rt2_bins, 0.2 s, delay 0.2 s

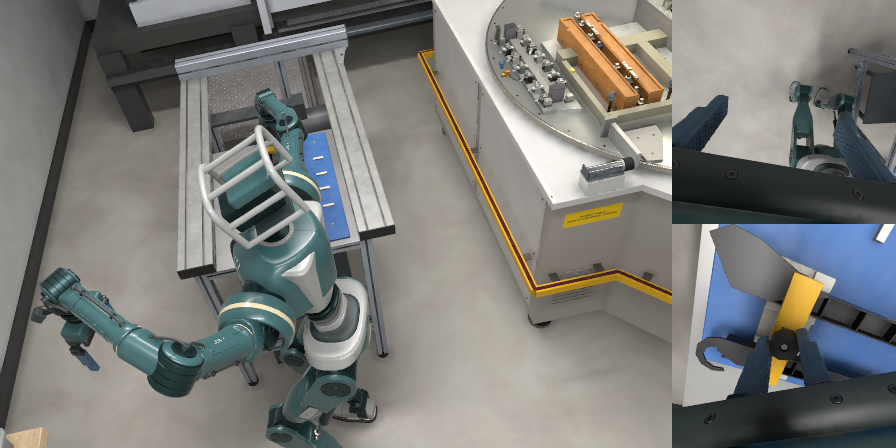R 253 -785 77, -1 1 -100, -77 64 1, 27. L 366 317 447, 0 0 -100, 0 -100 0, 110. Base. Camera -399 961 1560, 18 -66 -73, -98 -12 -14

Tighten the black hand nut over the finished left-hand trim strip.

0 128 128 128 128 128 94 221 128 128 128 128 128 128 0 128 128 128
